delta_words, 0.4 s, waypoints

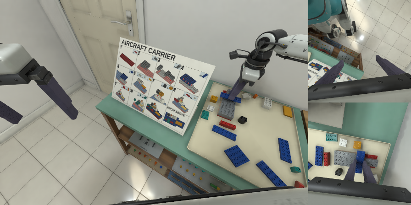R 383 437 410, 1 100 0, 48 0 88, 25. L -274 254 169, 0 100 0, -100 0 -9, 128. Base. Camera 497, 0 77 64, 100 0 0

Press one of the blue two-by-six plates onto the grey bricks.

R right 1 down 3 tipaway 0 close 11 L right 0 B500500500
